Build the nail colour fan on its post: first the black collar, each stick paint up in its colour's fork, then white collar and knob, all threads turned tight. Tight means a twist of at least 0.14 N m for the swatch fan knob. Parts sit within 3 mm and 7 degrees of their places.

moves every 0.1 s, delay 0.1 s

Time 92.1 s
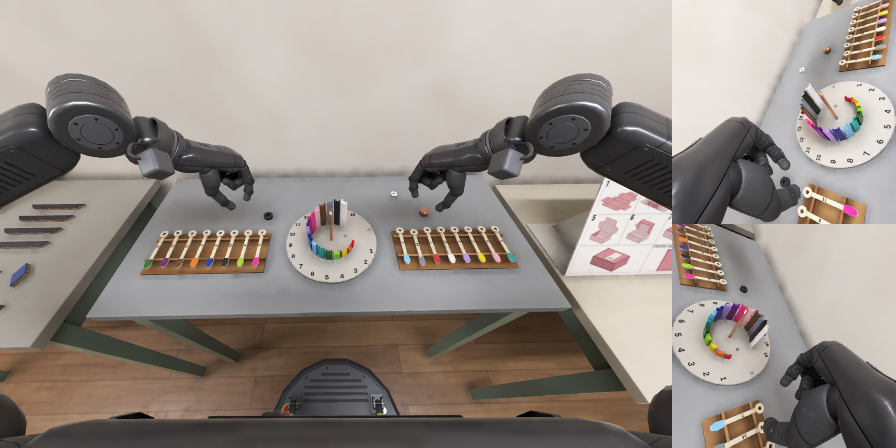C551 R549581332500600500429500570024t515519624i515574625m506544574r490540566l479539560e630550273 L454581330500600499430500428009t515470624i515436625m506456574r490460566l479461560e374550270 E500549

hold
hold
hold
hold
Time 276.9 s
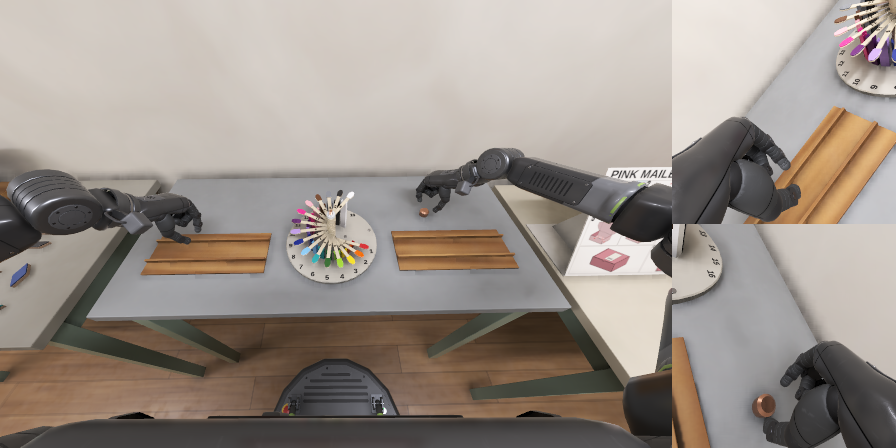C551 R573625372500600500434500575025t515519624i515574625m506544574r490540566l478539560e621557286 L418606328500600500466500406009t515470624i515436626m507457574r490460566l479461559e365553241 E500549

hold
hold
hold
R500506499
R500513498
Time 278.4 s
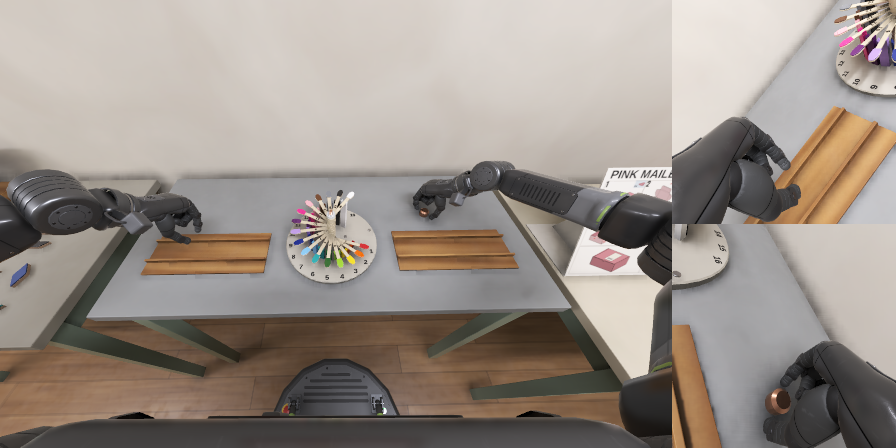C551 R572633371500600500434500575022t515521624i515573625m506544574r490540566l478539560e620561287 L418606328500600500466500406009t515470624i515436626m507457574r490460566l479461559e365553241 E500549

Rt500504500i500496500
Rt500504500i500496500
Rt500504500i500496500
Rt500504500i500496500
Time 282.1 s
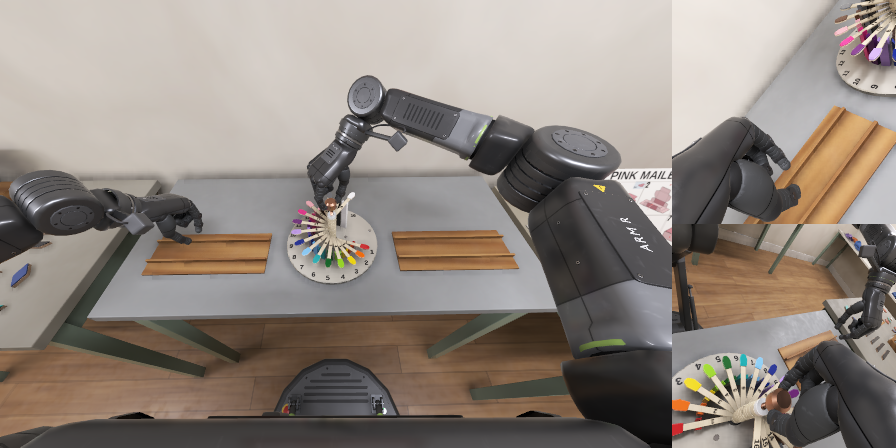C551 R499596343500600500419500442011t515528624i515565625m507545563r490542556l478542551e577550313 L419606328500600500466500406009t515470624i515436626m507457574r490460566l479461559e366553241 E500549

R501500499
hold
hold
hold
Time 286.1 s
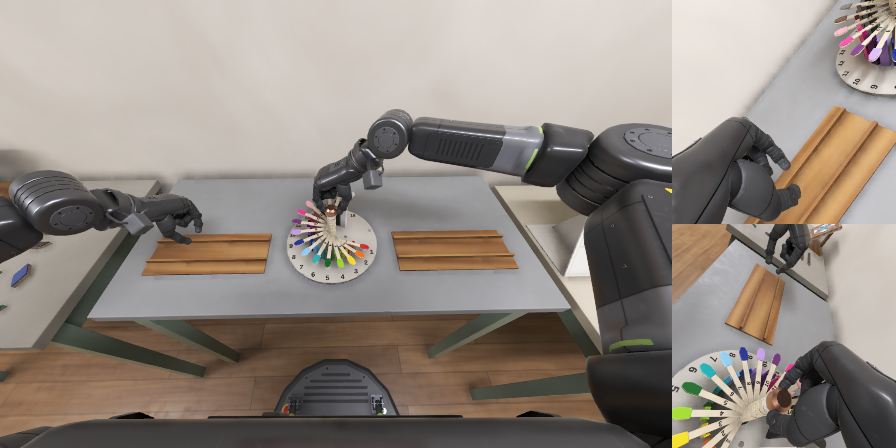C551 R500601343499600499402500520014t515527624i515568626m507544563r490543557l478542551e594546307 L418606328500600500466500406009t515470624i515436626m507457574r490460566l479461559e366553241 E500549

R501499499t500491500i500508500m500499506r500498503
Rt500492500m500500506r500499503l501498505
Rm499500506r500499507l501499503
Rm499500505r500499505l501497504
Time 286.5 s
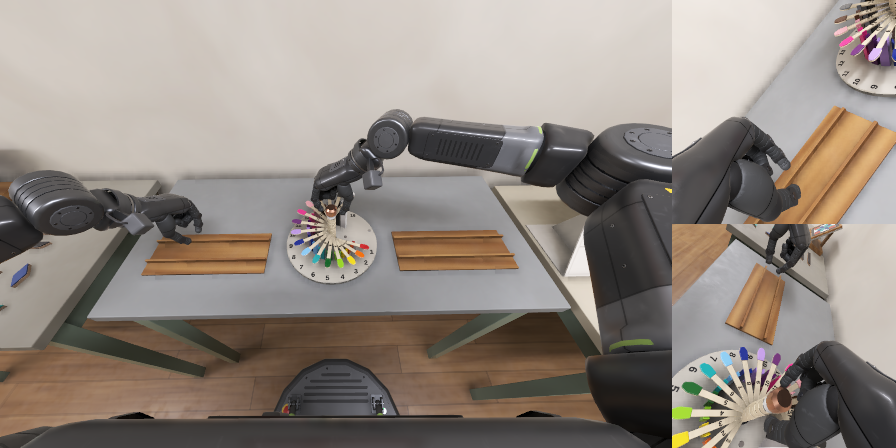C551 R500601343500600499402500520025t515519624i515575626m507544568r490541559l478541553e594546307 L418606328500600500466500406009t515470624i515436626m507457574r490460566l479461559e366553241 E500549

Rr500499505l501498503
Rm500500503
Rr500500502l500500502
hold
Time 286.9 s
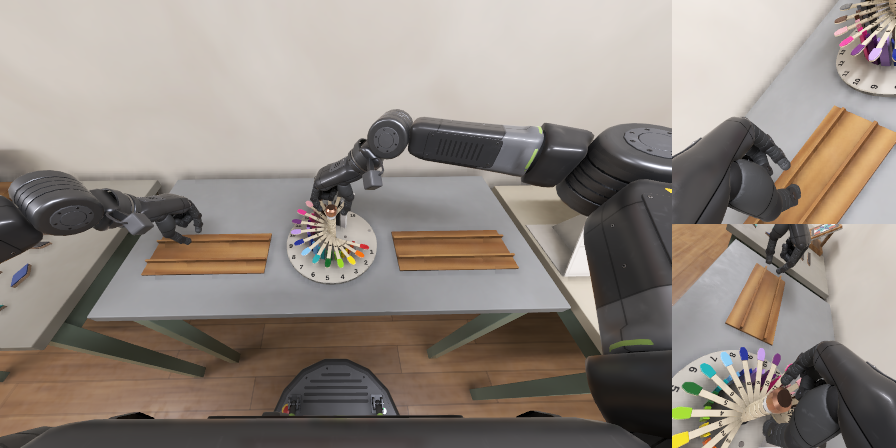C551 R500601343500600499402500520028t515517624i515577626m506544574r490540566l479538558e594546307 L418606328500600500466500406009t515470624i515436626m507457574r490460566l479461559e366553241 E500549

hold
R490499502501500500500l500501501e490494504
R481498503
R481498500501500499500
R489498496
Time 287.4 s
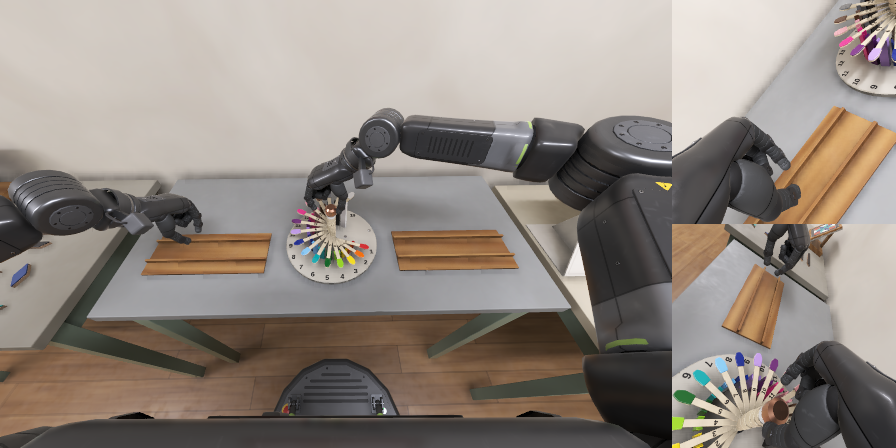C551 R495600344500600499402500520033t515512625i515577626m506544574r490540566l479539559e590545309 L418606328500600500466500406009t515470624i515436626m507457574r490460566l479461559e365553241 E500549

R491499494t501508500
R489499494t502511500
R488498497t502514500
R488498502t502518499
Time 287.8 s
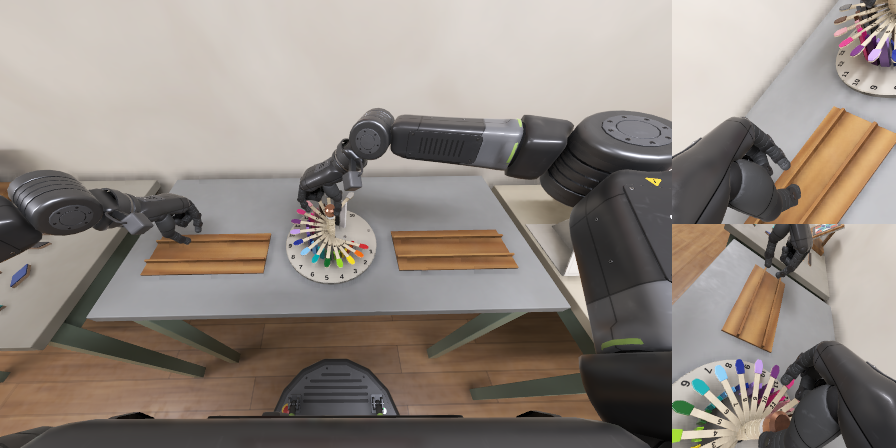C551 R492600342501600500402501520040t516505625i515577626m506544574r490540566l479539559e587544310 L418606328500600500466500406009t515470624i515436626m507457574r490460566l479461559e365553241 E500549

R490499508t499520499
R493499513t495521498
R501500516t491514498
R507500514t492506499
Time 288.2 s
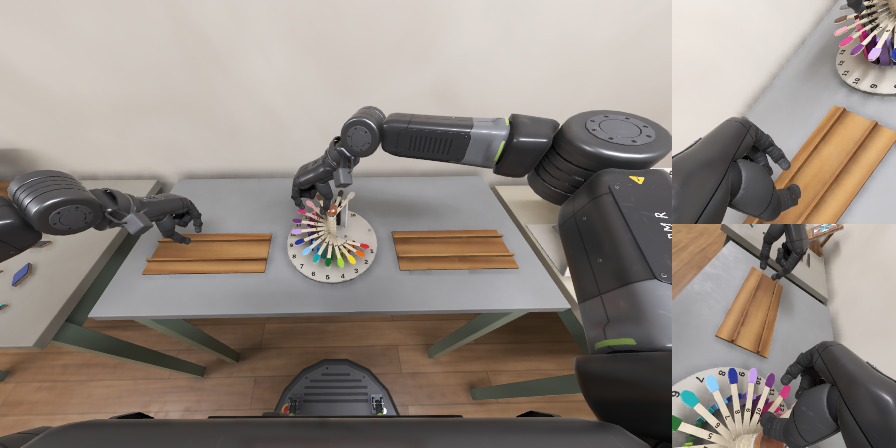C551 R489600346501600500402501520018t517527623i515577626m506544574r490540566l479539559e584545311 L418606328500600500467500406009t515470624i515436626m507457574r490460566l479461559e366553241 E500549

R512500508t497496501
R513499503t500491502
R512499496t502489502
R511500491t502486502
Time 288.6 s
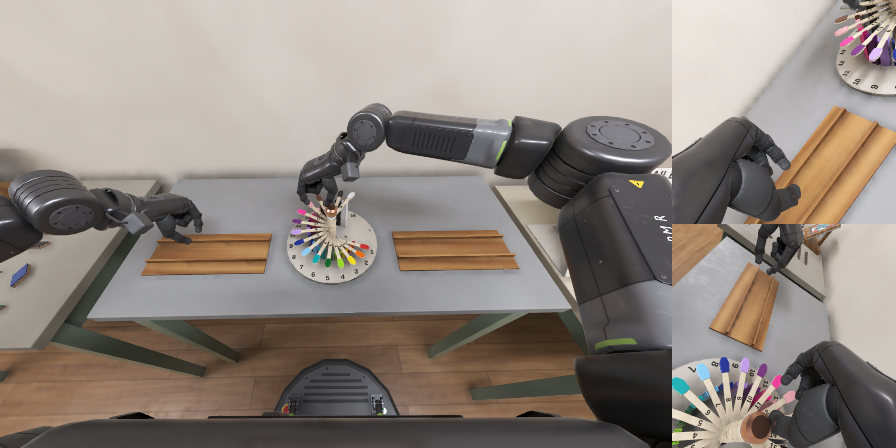C551 R492600348500600500402500520017t512528623i515577626m506544574r490540566l479539559e585546311 L419606328500600500466500406009t515470624i515436626m507457574r490460566l479461559e366553241 E500549

R508500487t504485501
R505500486t507484501
R501499484t511488501e504496498
R496499486t513495501e498493500
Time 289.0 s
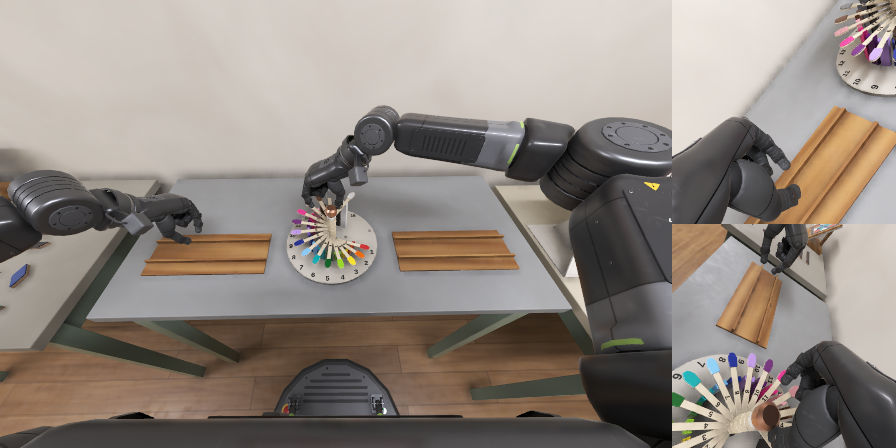C551 R494600345500600500402500520034t509511624i515577626m506544574r490540566l479539559e588546309 L418606328500600500466500406009t515470624i515436626m507457574r490460566l479461559e365553240 E500549

R492499490t510501500
R489499494t506505500
R490500499t502507500
R491499504t499509500
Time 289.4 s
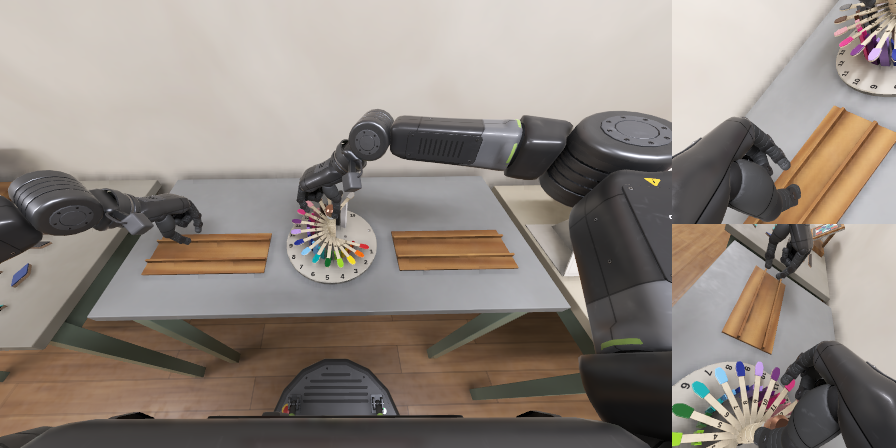C551 R491601342501600500402501520037t522508624i515577626m506544574r490540566l479539559e587544310 L418606328500600500466500406009t515470624i515436626m507457574r490460566l479461559e366553241 E500549

R494499508t497509500
R496499511t495510500
R501499514t494509499
R506500515t492506499
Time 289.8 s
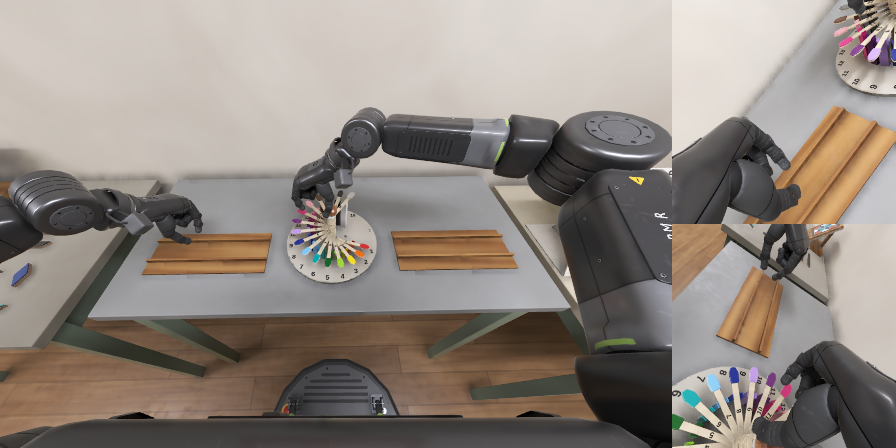C551 R489600345500600499402501521028t527517624i515577626m506544574r490540566l479539559e584545312 L418606328500600500466500406009t515470624i515436626m507457574r490460566l479461559e366553241 E500549

R512500512t490502500
R516501507t487497501
R517501499t486492501
R515502493t488487501
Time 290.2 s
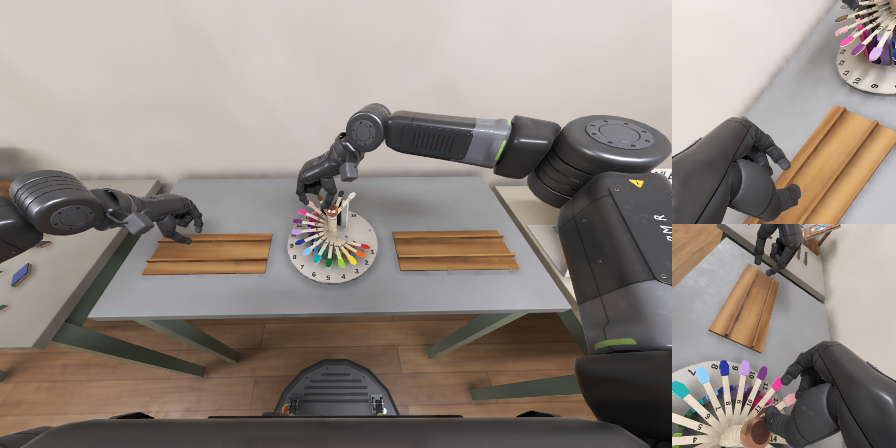C551 R492600348500600500402500521015t517530622i515577626m506544574r490540566l479539559e585546311 L419606328500600500466500406009t515470624i515436626m507457574r490460566l479461559e366553241 E500549

R510502489t493483502
R505501487t500483502
R500500486t504486502
R497499487t508492501
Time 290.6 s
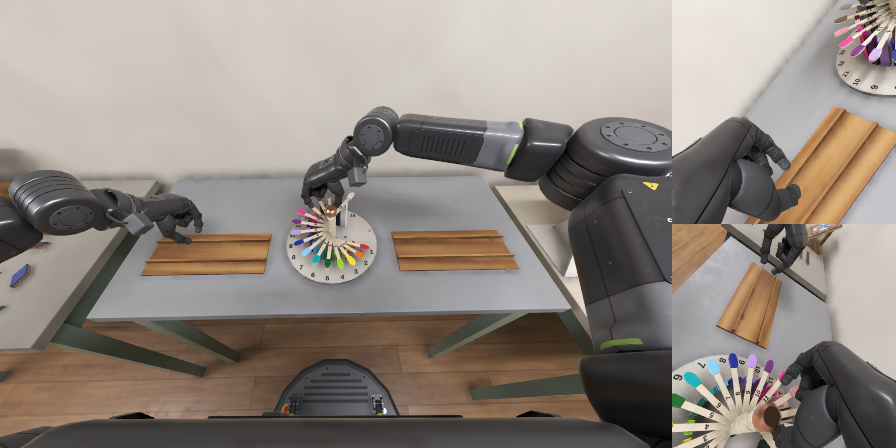C551 R494601345500600500402500520030t503515623i515577626m506544574r490540566l479539559e588546309 L418606328500600500466500406009t515470624i515436626m507457574r490460566l479461559e365553241 E500549

R494499490t511497501
R491499493t512503501e493494502
R489499497t512508501
R488499501t510513501
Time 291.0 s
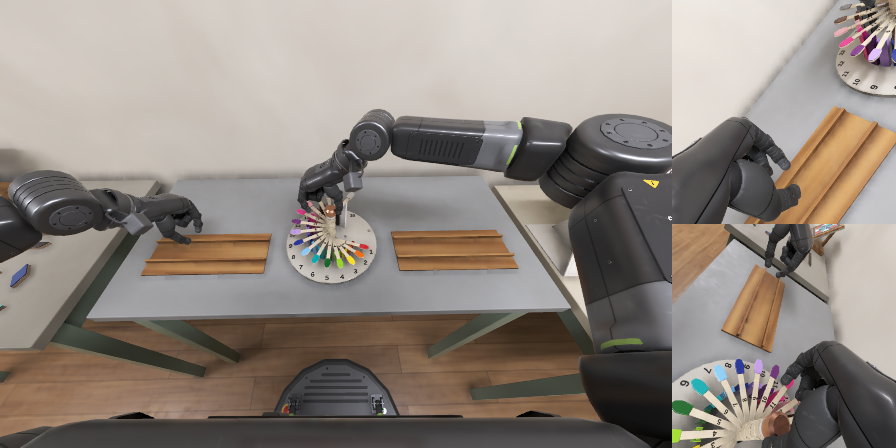C551 R492601342501600500402501520043t512502624i515577626m506544574r490540566l479539559e587545310 L418606328500600500466500406009t515470624i515436626m507457574r490460566l479461559e365553241 E500549

R490499506t506518500
R493499510t501521500
R500499515t497520499
R505500516t494515499
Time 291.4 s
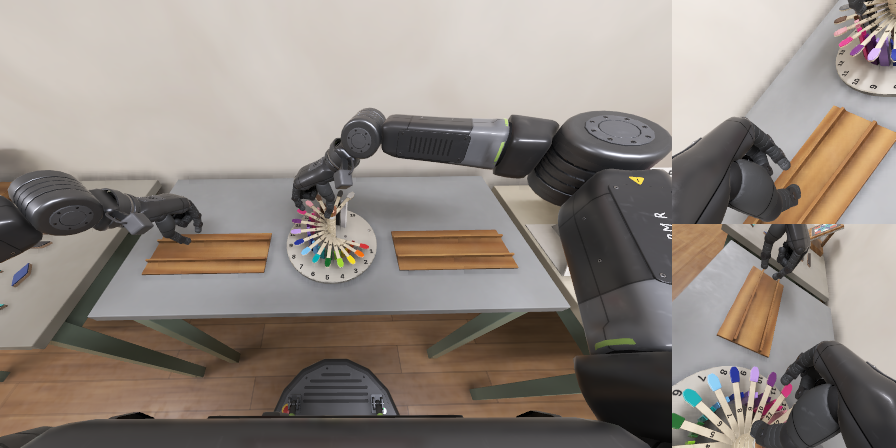C551 R489601345500600499402501520030t527515624i515577626m506544574r490540566l479539559e584544312 L418606328500600500466500406009t515470624i515436626m507457574r490460566l479461559e366553241 E500549

R512500512t493506500
R516501506t490500500
R516500498t489495501
R514501492t489489502
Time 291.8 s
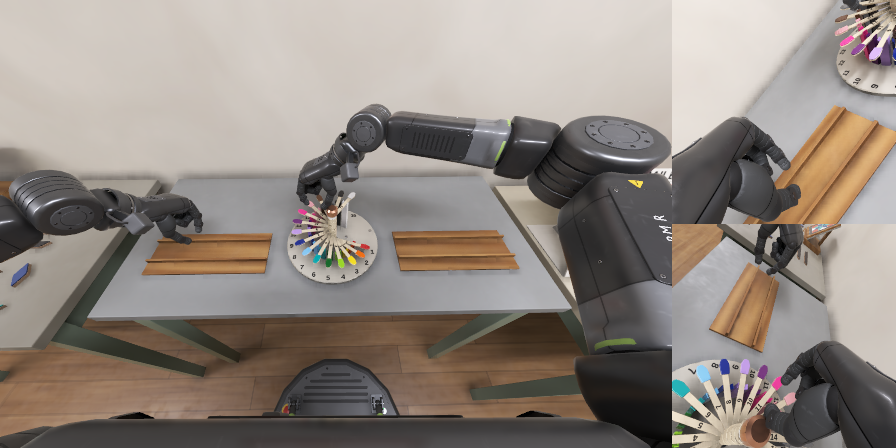C551 R492600348500600500402500520012t519533622i515577626m506544574r490540566l479539559e585546311 L419606328500600500466500406009t515470624i515436626m507457574r490460566l479461559e366553241 E500549

R510501489t493484503
R508501487t498480503
R512501488t503478503
R517502489t507478502
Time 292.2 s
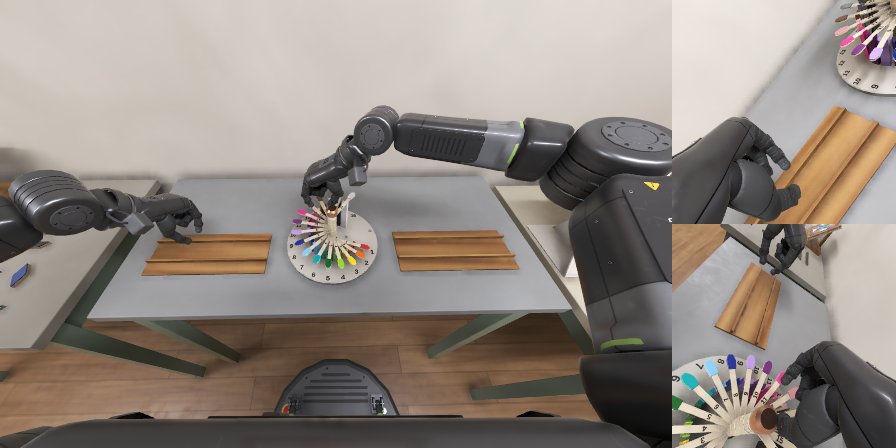C551 R495600345500600501402500520019t502526622i515577626m506544574r490540566l479539559e589546309 L419606328500600500466500406009t515470624i515436626m507457574r490460566l479461559e366553240 E500549

R514501492t511485501
Rt508499500
Rt505506500
Rt502508500
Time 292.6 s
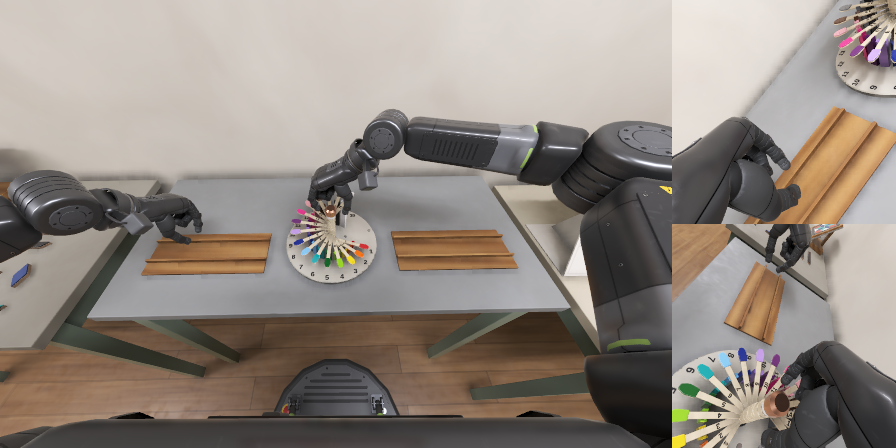C551 R498601344500600500402500520036t514509624i515577626m506544574r490540566l479539559e592546308 L418606328500600500466500406009t515470624i515436626m507457574r490460566l479461559e365553241 E500549

Rt500506500
R502499499
R501499499e499496500
R494499500
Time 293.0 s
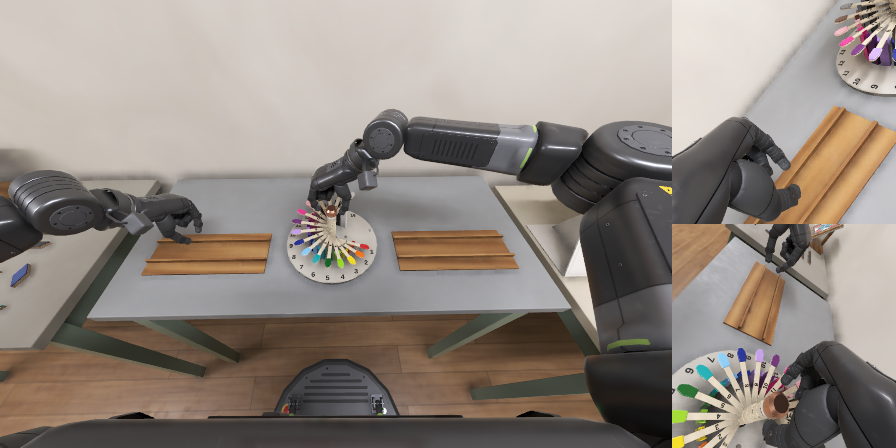C551 R498601343500600500402500520029t515516624i515577626m506544574r490540566l479539559e592546308 L418606328500600500466500406009t515470624i515436626m507457574r490460566l479461559e366553241 E500549

R487499501
R486499498
R490499495
R491499494t501508500
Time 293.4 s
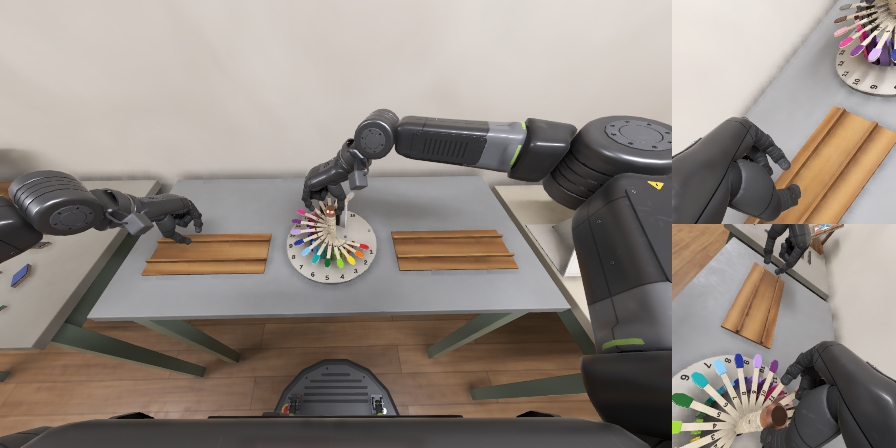C551 R494601344501600500402501520036t514509624i515577626m506544574r490540566l479539559e589545309 L418606328500600500466500406009t515470624i515436626m507457574r490460566l479461559e365553241 E500549

R490499494t502511500
R488499497t503514500
R487499502t503518500
R489499508t501521499
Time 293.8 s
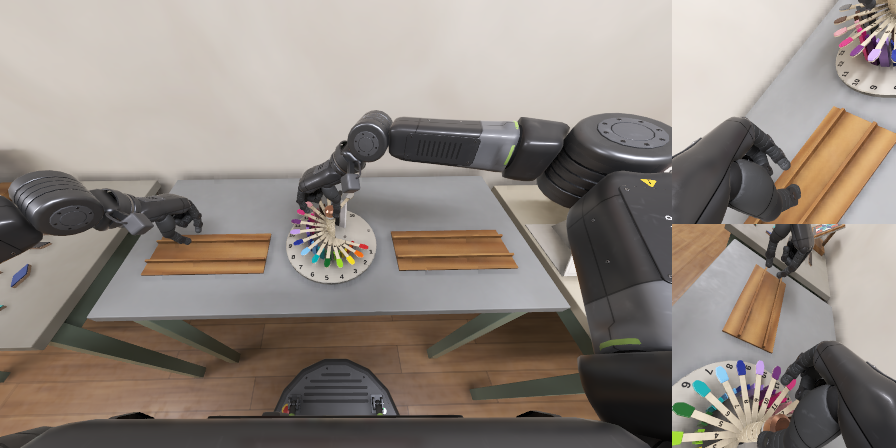C551 R491601342501600499402501520040t518506625i515577626m506544574r490540566l479539559e586545310 L418606328500600500466500406009t515470624i515436626m507457574r490460566l479461559e365553241 E500549

R493499512t496522498
R500499516t492515498
R506500514t492506499
R511500509t495499500
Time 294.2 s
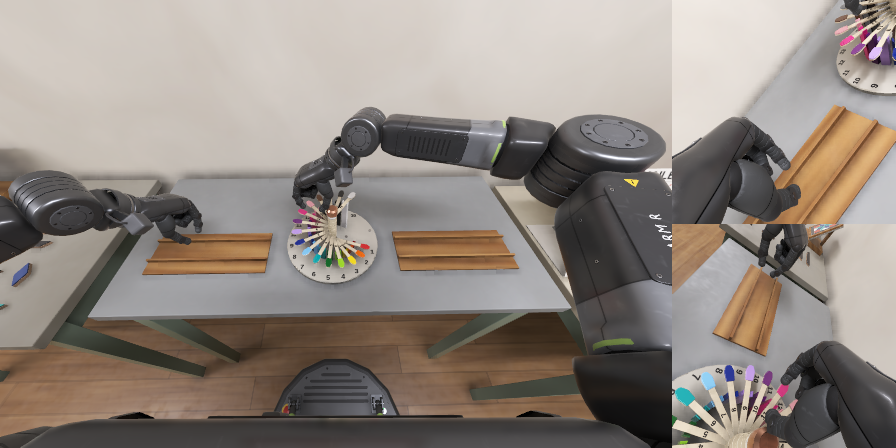C551 R489601346501600500402501520017t516528623i515577626m506544574r490540566l479539559e584546311 L418606328500600500467500406009t515470624i515436626m507457574r490460566l479461559e366553241 E500549

R514499503t499491501
R513499496t501488502e511498496
R511499491t502486502e510495496
R507500487t504485502
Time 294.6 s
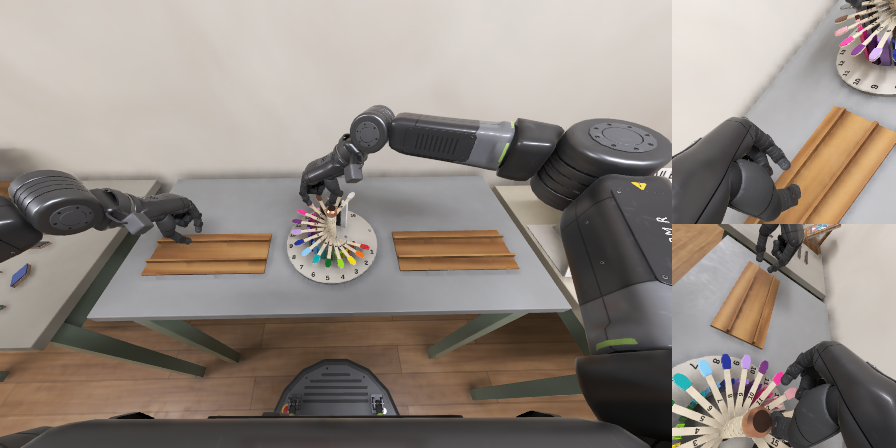C551 R493601348500600500402500520019t511526623i515577626m506544574r490540566l479539559e586546310 L418606328500600500466500406009t515470624i515436626m507457574r490460566l479461559e366553241 E500549

R504500485t507486501
R500500485t511490501
R496499487t512496500
R492498491t509502500
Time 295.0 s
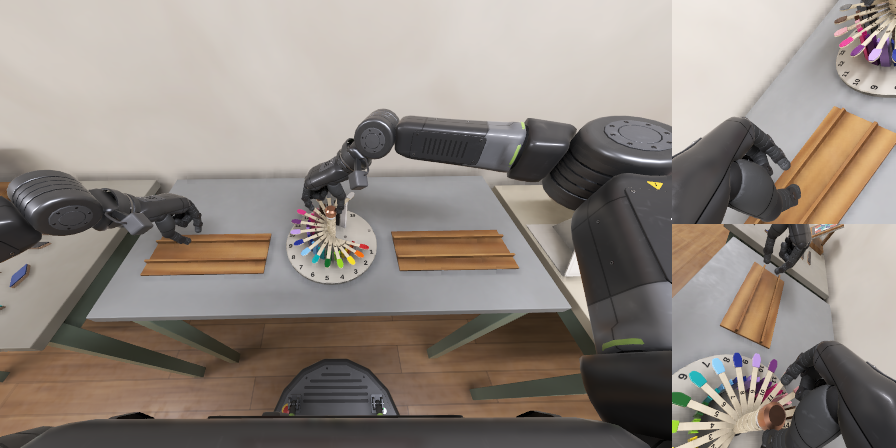C551 R494601343500600500402500520038t515507625i515577626m506544574r490540566l479539559e588545309 L418606328500600500466500406009t515470624i515436626m507457574r490460566l479461559e365553241 E500549

R489499494t506505500
R489499499t502507500
R490499504t499509500
R488499511t497510500
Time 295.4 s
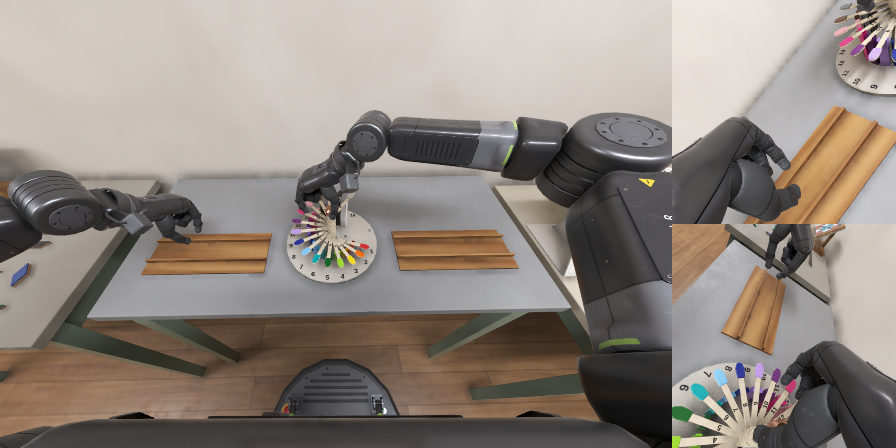C551 R491601342501600500402501520037t523509624i515577626m506544574r490540566l479539559e587545310 L418606328500600500466500406009t515470624i515436626m507457574r490460566l479461559e366553241 E500549

R487499518t495511500
R499499523t491509500
R515500521t491505500
R527500509t495500500e519503494
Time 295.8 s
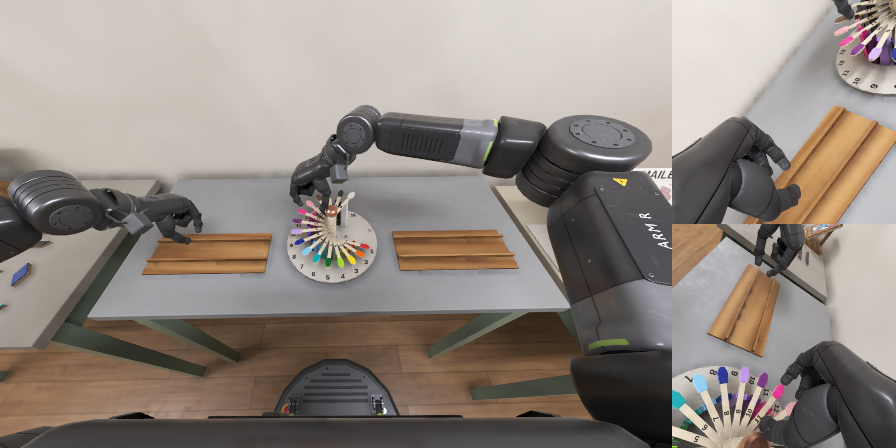C551 R488601349501600500402501520026t518520624i515577626m506544574r490540566l479539559e582546312 L419606328500600500466500406009t515470624i515436626m507457574r490460566l479461559e366553241 E500549

R530499496t498497500e525498491
R524498482e525495490
R515498475e520493491
R506499480
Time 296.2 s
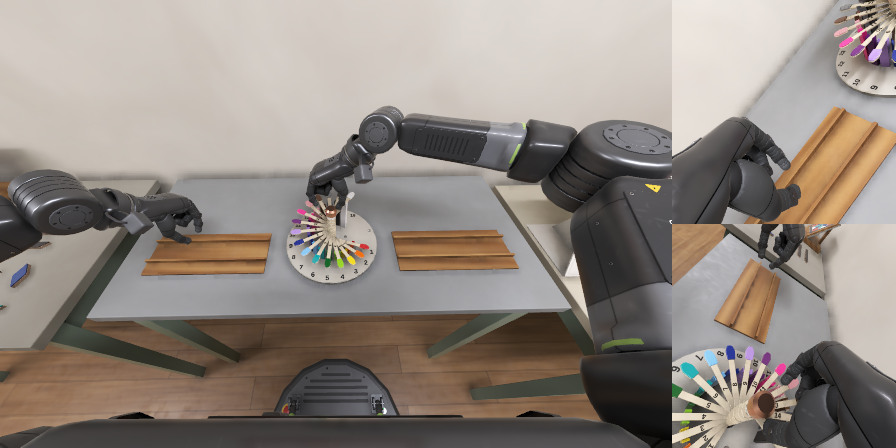C551 R497601347500600500402500520027t515518624i515577626m506544574r490540566l479539559e589546309 L418606328500600500466500406009t515470624i515436626m507457574r490460566l479461559e365553241 E500549

hold
R501499499
hold
hold
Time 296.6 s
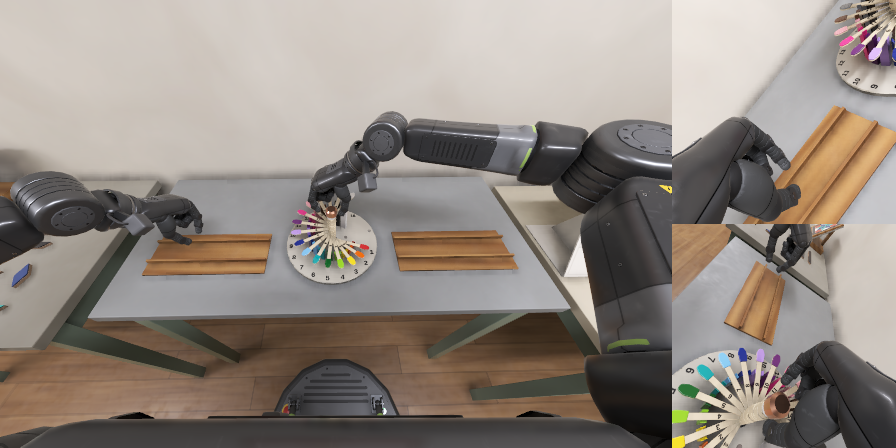C551 R498602343500600500402500520028t515517624i515577626m506544574r490540566l479539559e592546308 L418607328500600500466500406009t515470624i515436626m507457574r490460566l479461559e366553241 E500549

hold
R493499500
R486499501
R486499499
